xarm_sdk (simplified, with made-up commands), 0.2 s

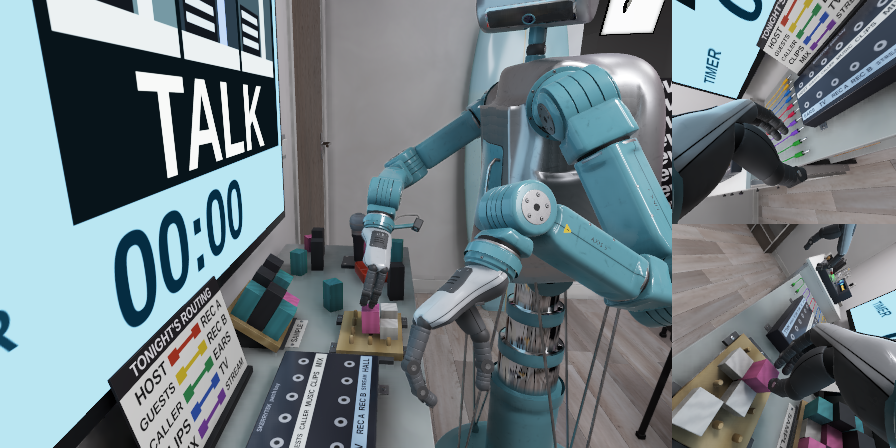R 383 181 101, 21 0 -98, -1 100 0, 17, tips 15 30 124, 21 62 126, 4 62 126. L 266 541 165, -14 32 -94, -92 -40 0, 58, tips 15 -10 124, 21 -83 125, 4 -84 125. Base. Camera 344 987 482, 13 -95 -27, -99 -13 -1
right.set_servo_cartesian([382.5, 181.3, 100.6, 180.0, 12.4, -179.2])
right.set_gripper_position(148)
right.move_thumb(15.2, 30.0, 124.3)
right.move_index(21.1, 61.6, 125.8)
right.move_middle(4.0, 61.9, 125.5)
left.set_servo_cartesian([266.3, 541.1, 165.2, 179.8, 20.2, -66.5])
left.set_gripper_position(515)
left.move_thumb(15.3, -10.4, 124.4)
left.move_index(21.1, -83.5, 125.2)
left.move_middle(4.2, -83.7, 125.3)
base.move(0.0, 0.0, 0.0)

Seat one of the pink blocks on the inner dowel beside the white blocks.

right.set_servo_cartesian([382.8, 181.6, 99.8, 180.2, 8.7, -179.1])
right.set_gripper_position(72)
right.move_thumb(14.9, 34.8, 124.3)
right.move_index(21.1, 58.1, 125.7)
right.move_middle(3.9, 58.3, 125.4)
left.set_servo_cartesian([266.2, 541.0, 165.3, 179.8, 20.2, -66.5])
left.move_thumb(15.4, -10.3, 124.4)
left.move_index(21.1, -83.9, 125.6)
